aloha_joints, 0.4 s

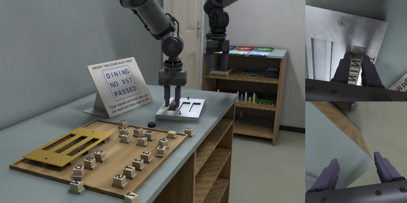R joints 33 70 -72 127 -69 -35 -7, 249 -309 113, 0 0 -100, -59 -81 0, 74. L joints 61 19 -109 98 -65 -31 87, 313 63 38, 0 0 -100, 98 19 0, 27. Torso joints 579. Base. Camera -116 1145 382, 41 -87 -28, -91 -42 -1
[1.065, 0.337, -1.895, 1.705, -1.129, -0.537, 1.514, 0.28, 0.577, 1.226, -1.258, 2.214, -1.202, -0.615, -0.126, 0.79, 0.579, 0.000, 0.000, 0.000]

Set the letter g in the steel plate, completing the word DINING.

[1.077, 0.345, -1.883, 1.731, -1.155, -0.533, 1.542, 0.37, 0.577, 1.225, -1.258, 2.214, -1.203, -0.615, -0.126, 0.79, 0.579, 0.000, 0.000, 0.000]
